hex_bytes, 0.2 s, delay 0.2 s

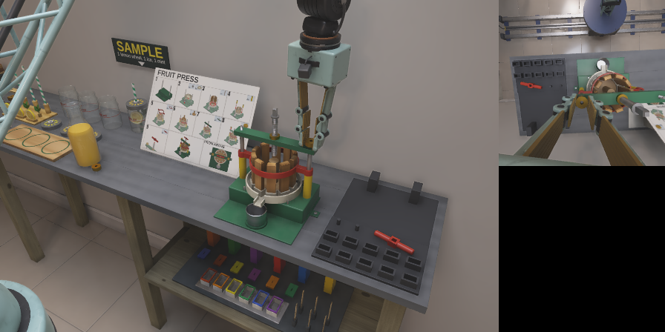R 150 497 860, -1 100 0, -77 -1 64, 28. Camera 737, -1 56 83, 100 2 0

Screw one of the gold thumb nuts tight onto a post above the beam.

800801800800800800C1C
